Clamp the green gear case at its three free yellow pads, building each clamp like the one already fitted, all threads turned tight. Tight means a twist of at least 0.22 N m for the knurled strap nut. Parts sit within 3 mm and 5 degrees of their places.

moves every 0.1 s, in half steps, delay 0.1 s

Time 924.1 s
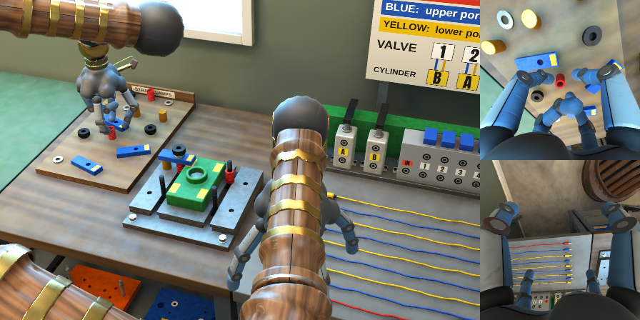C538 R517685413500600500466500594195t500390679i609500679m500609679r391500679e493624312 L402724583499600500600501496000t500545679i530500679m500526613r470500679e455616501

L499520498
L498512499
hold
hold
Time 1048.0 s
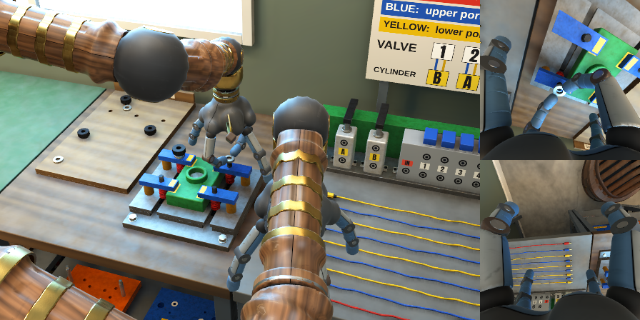C538 R517685413500600500466500594195t500390679i609500679m500609679r391500679e493624312 L487715526499600502436501423021t500520662i621500674m500479663r379500674e463599433

L499514502
L499516502
L496516501e500508508
L496510501
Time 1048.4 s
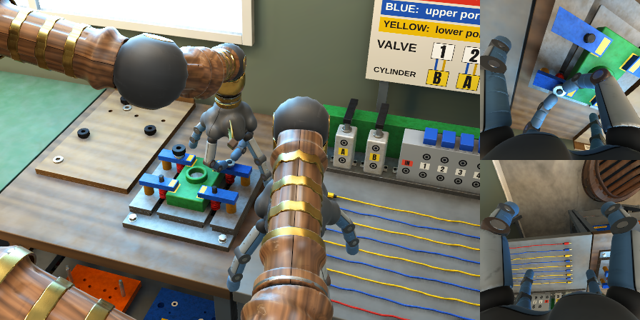C538 R517685413500600500466500594195t500390679i609500679m500609679r391500679e493624312 L487718526497600503436501423021t500520662i621500674m500479663r379500674e462602433

L496504501
hold
hold
Lt500497498
Lt500499499m500502499
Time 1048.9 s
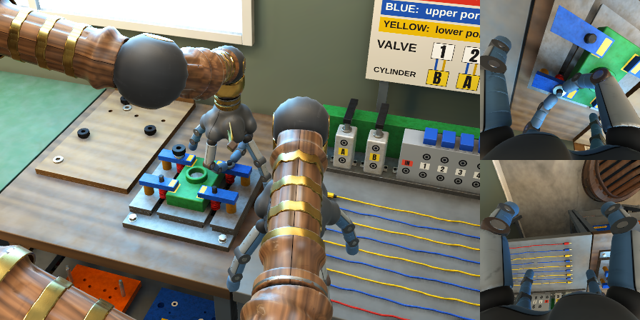C538 R517685413500600500466500594195t500390679i609500679m500609679r391500679e493624312 L487719526497600503436501423021t500520662i621500674m500480663r379500674e462602434

Lt500501500m500500501
Lm500499500
Lt500502500m500498500
L498500501t500503500m500497500
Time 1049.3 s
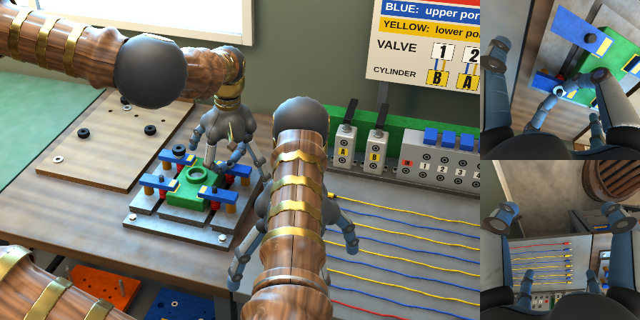C538 R517685413500600500466500594195t500390679i609500679m500609679r391500679e493624312 L487719526497600503436501423022t500521662i621500674m500480663r379500674e462602434

Lt500504500m500495500
Lt500506500i511500494m500493500r489500494
Li516500490r482500489
Li516500489r481500488
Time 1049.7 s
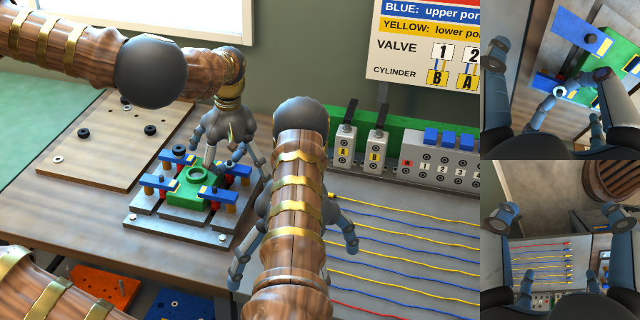C538 R517685413500600500466500594195t500390679i609500679m500609679r391500679e493624312 L487719526497600503436501423032t500526662i623500673m500475663r377500673e462602434

Li514500490r488500491
Li509500493r492500494
Lt500501501i506500495
L496490501r497500497
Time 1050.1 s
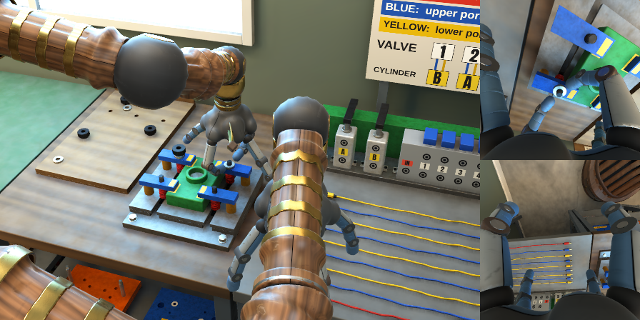C538 R517685413500600500466500594195t500390679i609500679m500609679r391500679e493624312 L487719526497600503436501423038t500528662i643500660m500471663r358500661e462602434

L494474502r499500499
L481452505
L459434511r499500499e504464491
L433442520500498500500e506464498
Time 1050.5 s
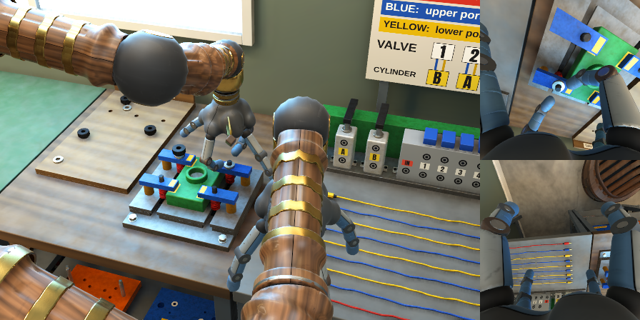C538 R517685413500600500466500594195t500390679i609500679m500609679r391500679e493624312 L486714526498600503436501423038t500529663i645500658m500471663r354500658e462600432

L408470527e506486513
L394498530498498501500e506506521
L393512533500496500500e505518528
L393518533500496500500e505524534
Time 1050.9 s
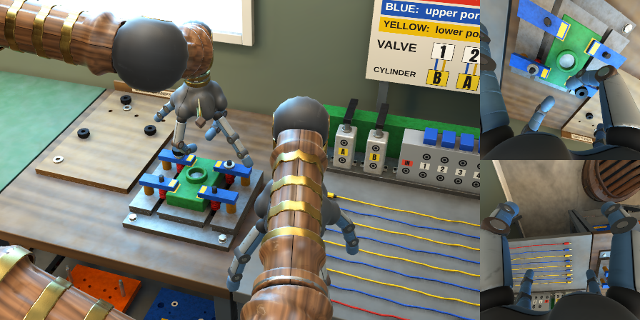C538 R517685413500600500466500594195t500390679i609500679m500609679r391500679e493624312 L468706531498600503437501422038t500529663i645500658m500471663r354500657e463595433

L392518529498496501500e504530540
L392516529498496501500e504534545
L392516529498496501500e503536549
L392518531500496500500e502534555
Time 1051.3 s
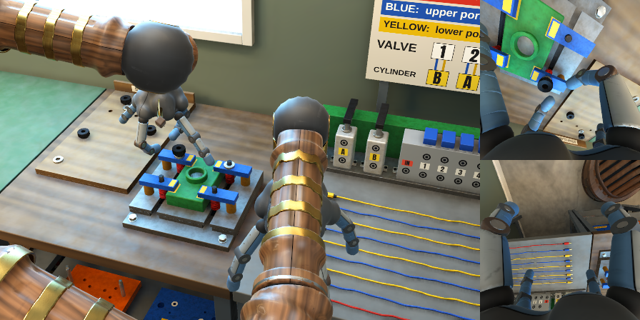C538 R517685413500600500466500594195t500390679i609500679m500609679r391500679e493624312 L445710537499600502439501421038t500529663i645500658m500471663r354500657e464601441

L390520531500496500500e501536560
L392516531498496501500
L394518530498496501500
L394518530500494500500
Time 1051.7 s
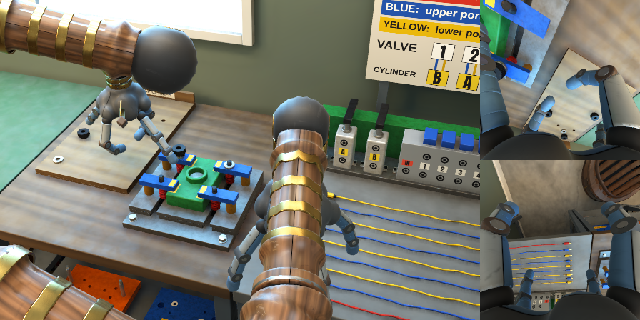C538 R517685413500600500466500594195t500390679i609500679m500609679r391500679e493624312 L421714543499600501441501419038t500529663i645500658m500471663r354500657e464609454

L392518529499496498500e485548576
L392516529499496498500e481546584
L392516531500496500500e475548583
L394518530500496500500e468550581
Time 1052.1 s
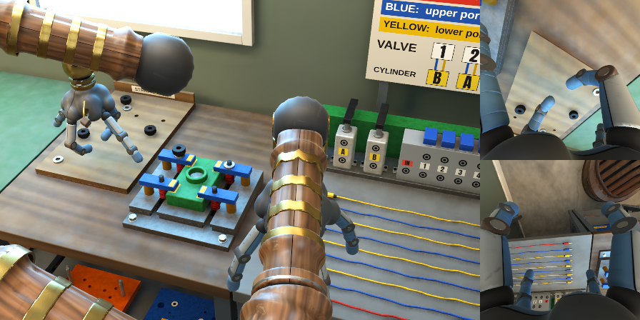C538 R517685413500600500466500594195t500390679i609500679m500609679r391500679e493624312 L398718550500600501444501417038t500529663i645500658m500471663r354500657e461620472

L396520530e461550581
L405526525500498500500e461548570
L421532521500498500500e462544558
L446530514500498500500
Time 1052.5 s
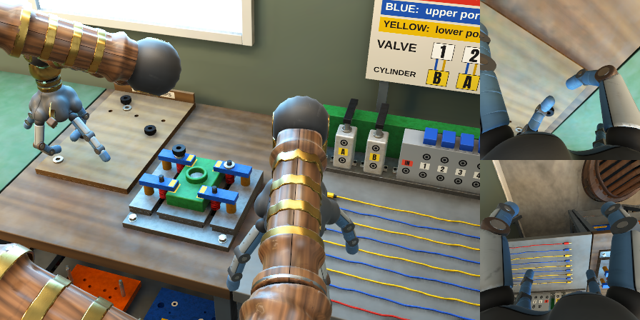C538 R517685413500600500466500594195t500390679i609500679m500609679r391500679e493624312 L376723556500600500446500416038t500529663i645500658m500471663r354500657e452631490

L470526506
L490516501
L498506499
hold
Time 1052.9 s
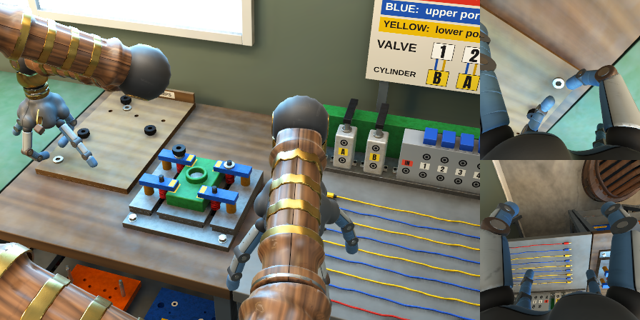C538 R517685414500600500466500594195t500390679i609500679m500609679r391500679e493624312 L369729558501600500446500416038t500529663i645500658m500471663r354500657e447637495

hold
hold
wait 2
L499498498
hold
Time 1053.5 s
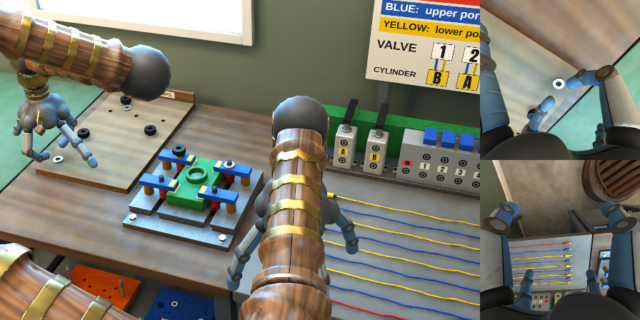C538 R517685413500600500466500594195t500390679i609500679m500609679r391500679e493624312 L369729558500600500446500416038t500529663i645500658m500471663r354500657e448637495

hold
L500500500
L500508500
L502518501
L502526499
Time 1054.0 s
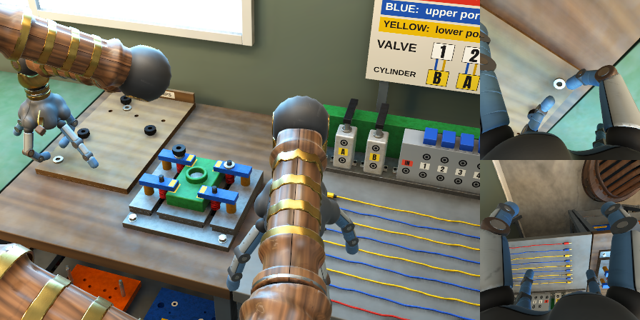C538 R517685413500600500466500594195t500390679i609500679m500609679r391500679e493624312 L369729558500600500446500416038t500529663i645500658m500471663r354500657e448637495

L499528498
L498522499
L498514501
L498506501
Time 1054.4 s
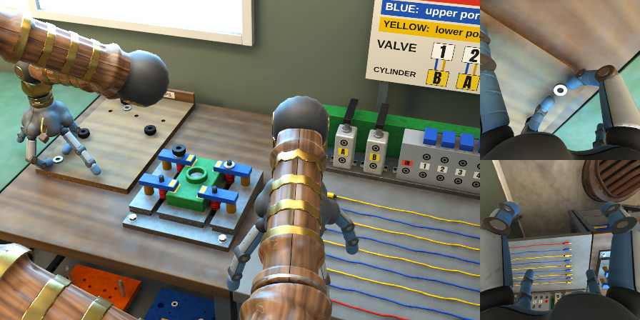C538 R517685413500600500466500594195t500390679i609500679m500609679r391500679e493624312 L370735558500600500446500416038t500529663i645500658m500471663r354500657e446639494

hold
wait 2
Lt500495500m500505500
hold
Lt500495500m500505500
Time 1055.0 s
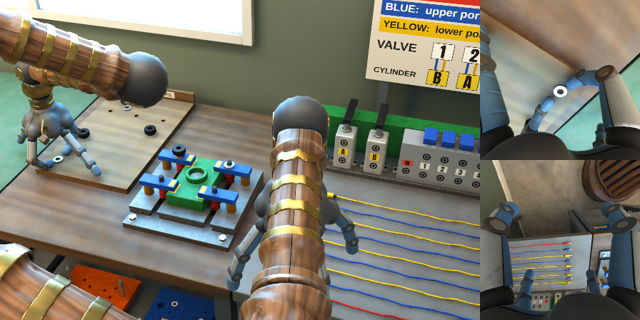C538 R517685413500600500466500594195t500390679i609500679m500609679r391500679e493624312 L370736558500600500446500416036t500528663i645500658m500472663r354500657e446640494

Lt500495500m500505500
Lt500495500m500505500
Lt500495500m500505500
Lt500499499m500502499
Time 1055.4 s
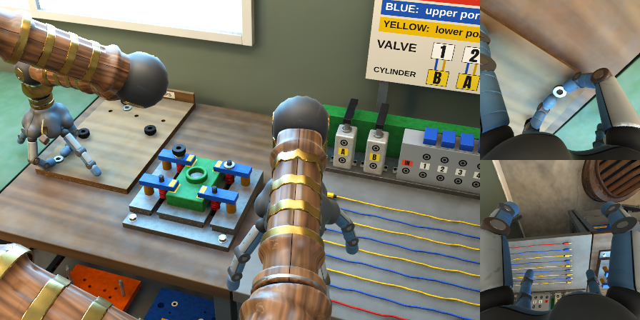C538 R517685413500600500466500594195t500390679i609500679m500609679r391500679e493624312 L370736558500600500446500416024t500521663i645500658m500478663r354500657e446640494

Lt500498497i496500503m500505496r504500504
L498494499i492500506r508500506
L499480498t500496498i492500506m500506497r508500506e510484499
L511458493i492500506m500505498r508500506e521472492
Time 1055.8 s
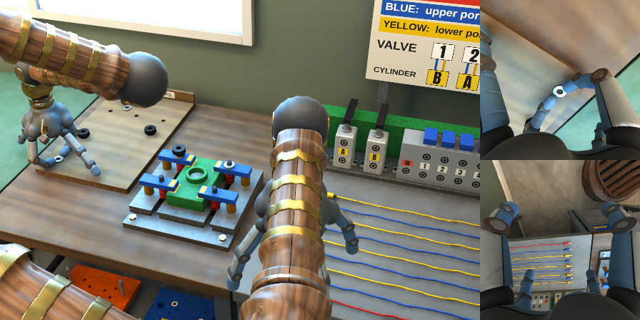C538 R517685413500600500466500594195t500390679i609500679m500609679r391500679e493624312 L370735558500600500446500416021t500520662i641500661m500479662r358500661e446640494

L524436483i493500505r508500506e531460477
L544432472t500497498i492500505m500505497r508500505e542450456
L564442460500502500500i492500505r508500505e546444432
L578456450498504501500i494500504r508500505e545444413
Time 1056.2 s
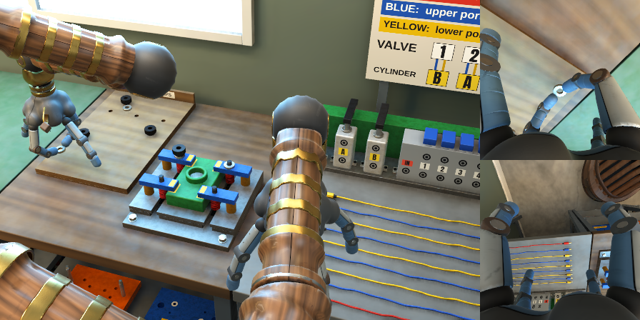C538 R517685414500600500466500594195t500390679i609500679m500609679r391500679e493624312 L375724555500600501447501416021t500520663i632500668m500479663r368500668e452631489

L586468448498504501500i495500503r507500504e539444407
L586476448498504501500i495500503r506500503e533446404
L586478448500506500500i495500503r504500502e526442404
L586478448500506500500
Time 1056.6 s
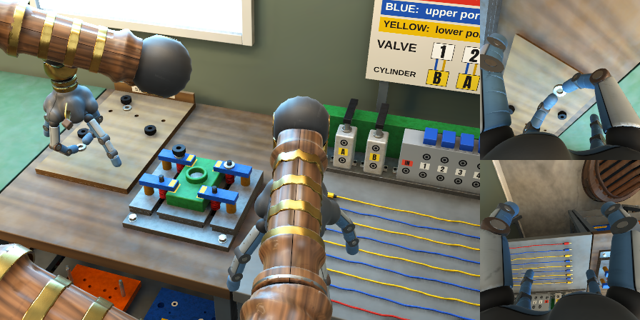C538 R517685413500600500466500594195t500390679i609500679m500609679r391500679e493624312 L394716544500600500444500417021t500520663i625500672m500479663r377500673e461620469

L588478448498506499500
L588478448498506499500
L586478448500504500500e501442411
L586478448500504500500e497440418
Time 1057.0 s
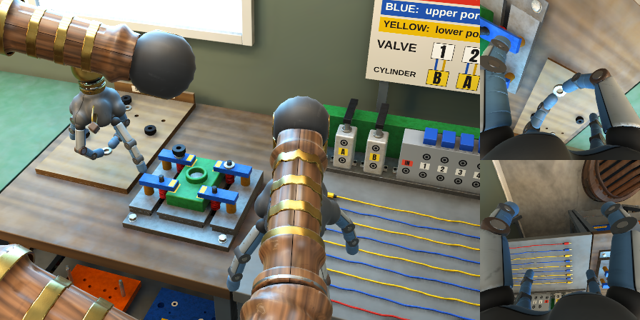C538 R517685413500600500466500594195t500390679i609500679m500609679r391500679e493624312 L413711533500600500440500420021t500520663i621500674m500479663r379500674e464608448

L586478450498506499500e495444425
L586482450e489452428
L586488450500504500500e485454429
L575504455500504500500e486470446
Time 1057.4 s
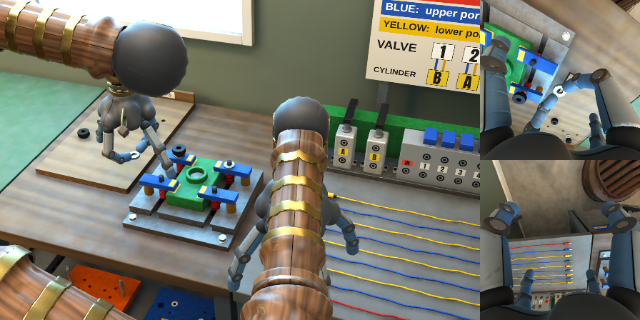C538 R517685413500600500466500594195t500390679i609500679m500609679r391500679e493624312 L433707521500600500438500422021t500520663i621500674m500479663r379500674e463596431

L557526466
L534536481
L513532493
L500518500
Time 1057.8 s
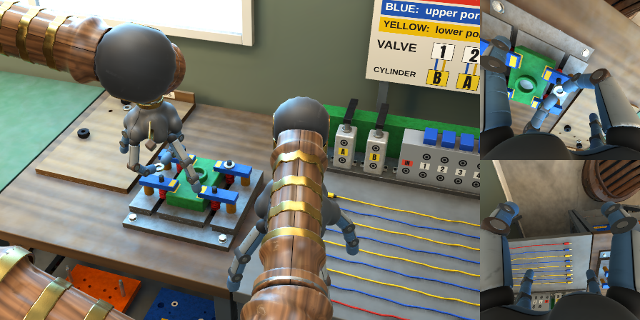C538 R517685413500600500466500594195t500390679i609500679m500609679r391500679e493624312 L447711513499600500437499423021t500520663i621500674m500479663r379500674e460593422

L498506501
L496500501
hold
hold
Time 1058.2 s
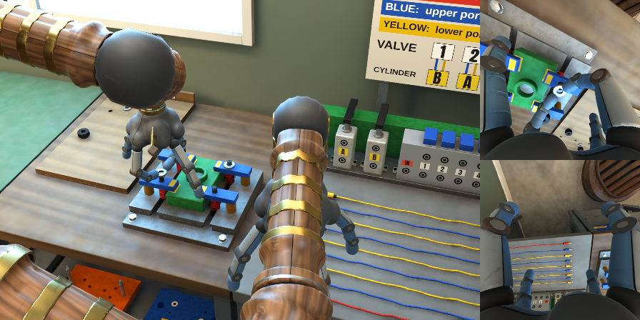C538 R517685413500600500466500594195t500390679i609500679m500609679r391500679e493624312 L447713513499600500437500423021t500520663i621500674m500479663r379500674e460595422

hold
hold
L497500503
hold
hold
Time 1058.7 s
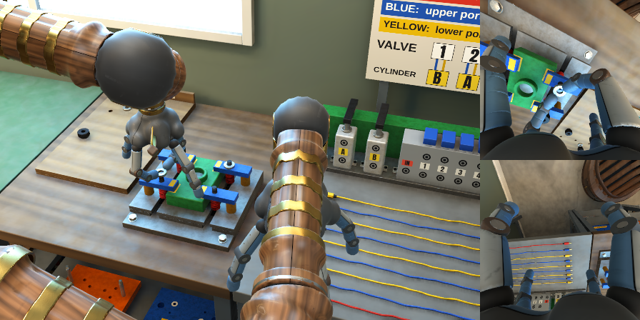C538 R517685413500600500466500594195t500390679i609500679m500609679r391500679e493624312 L447713513500600500437500423021t500520663i621500674m500479663r379500674e460595422

hold
L498504501502500499500
L498508501502500501500m499506496
L496510499
L496510499502500501500
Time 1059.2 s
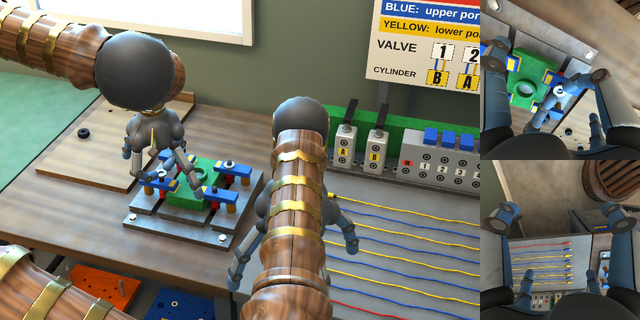C538 R517685413500600500466500594195t500390679i609500679m500609679r391500679e493624312 L447714513499600501437500423021t500520663i621500674m500479663r379500674e459596421

L498514501
L498516501
L496514501
L498510501
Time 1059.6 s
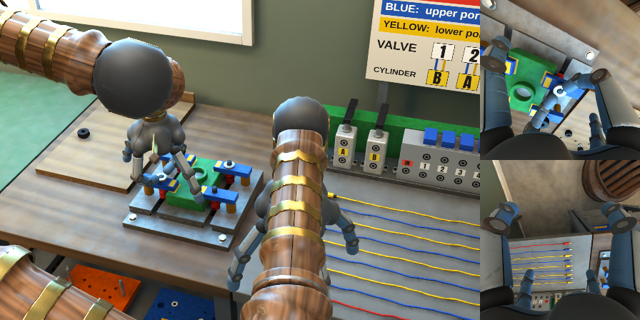C538 R517685413500600500466500594195t500390679i609500679m500609679r391500679e493624312 L447717513498600502437500423021t500520663i621500674m500480663r379500674e459598421

hold
hold
hold
L497500503t500499499m500503498
Lt500500499m500501500e504496507
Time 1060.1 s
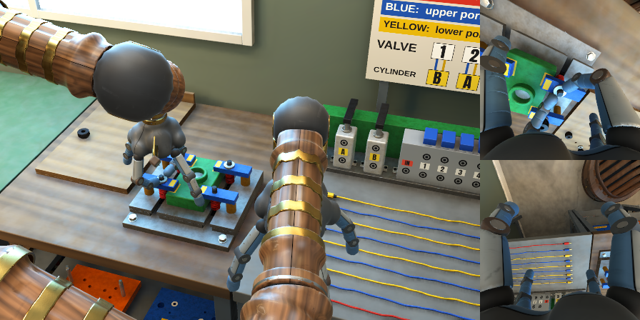C538 R517685413500600500466500594195t500390679i609500679m500609679r391500679e493624312 L447719513498600502437501423021t500520663i621500674m500480663r379500674e459599421

Lt500501500m500499500
Lt500502500m500498500
Lt500503500m500497500
Lt500505500i507500496m500494500r493500496
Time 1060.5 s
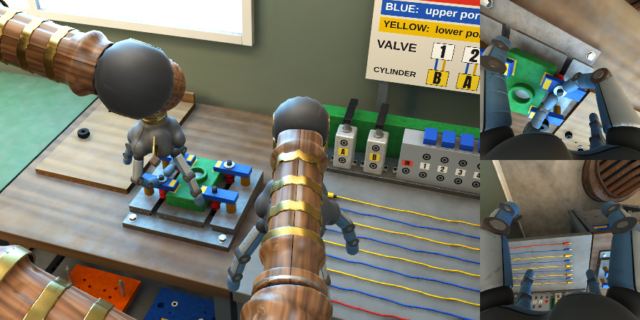C538 R517685413500600500466500594195t500390679i609500679m500609679r391500679e493624312 L447719513498600502437501423023t500521663i621500674m500479663r379500674e459599421

Lt500507500i515500491m500493500r485500491
Li518500488r481500488
Li514500490r484500489
Li510500492r490500492
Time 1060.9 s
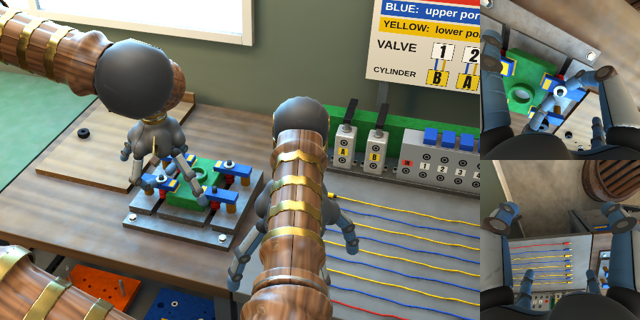C538 R517685413500600500466500594195t500390679i609500679m500609679r391500679e493624312 L447719513498600502437501423037t500528663i634500666m500472663r365500666e459598421

Li506500495r495500495
Li504500497r497500497
L496492501
L497478503i501500499
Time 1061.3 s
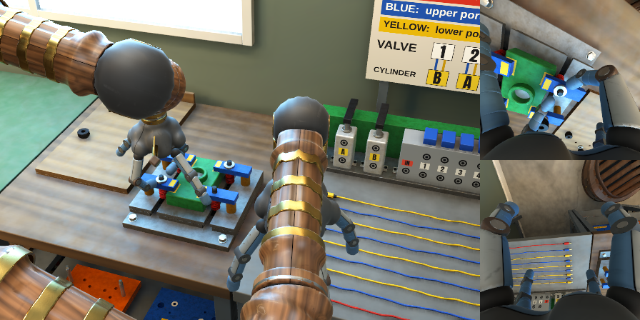C538 R517685413500600500466500594195t500390679i609500679m500609679r391500679e493624312 L447719513498600502437501423038t500529663i645500658m500471663r356500658e459598421

L491460519
L481446546500502500500
L471452572e525488564
L466474592498502501500e528508590
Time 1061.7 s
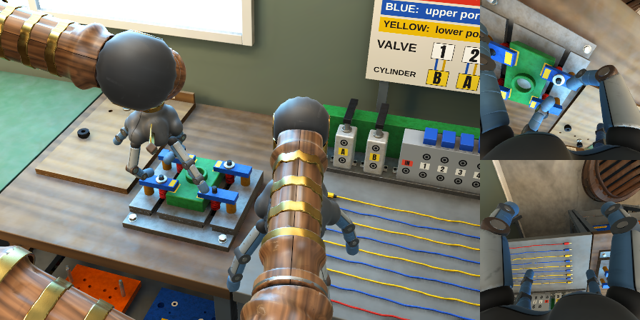C538 R517685413500600500466500594195t500390679i609500679m500609679r391500679e493624312 L445711518498600502436501423038t500529663i645500658m500471663r355500658e460595424

L463492603498502501500e525524601
L462500605500504500500e518530605
L459502604499504498500e512532607
L459504602499504498500e507530604
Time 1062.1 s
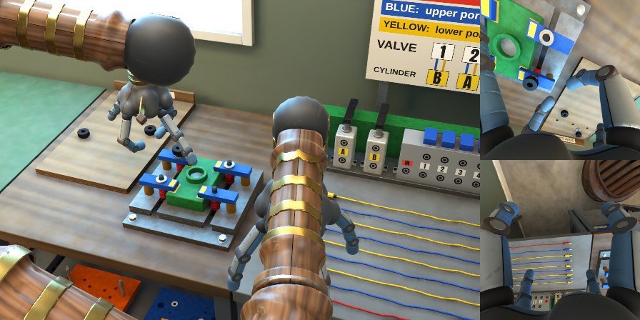C538 R517685413500600500466500594195t500390679i609500679m500609679r391500679e493624312 L438708539498600501434500424038t500529663i646500658m500471663r355500658e465599445

L461504601e500528608
L461504601502504499500e495522605
L461504603502504499500
L463504603501504498500
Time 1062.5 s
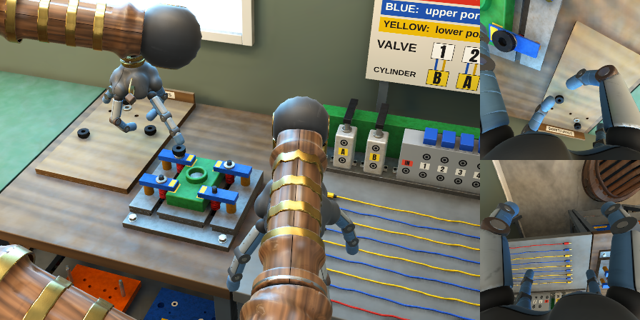C538 R517685413500600500466500594195t500390679i609500679m500609679r391500679e493624312 L429709561499600501432500426039t500529663i646500658m500471663r355500658e466604469

L461504601501504498500e478520603
L461504601502504499500e473514602
L461504601500504500500e469514599
L463502601501504498500e462518597
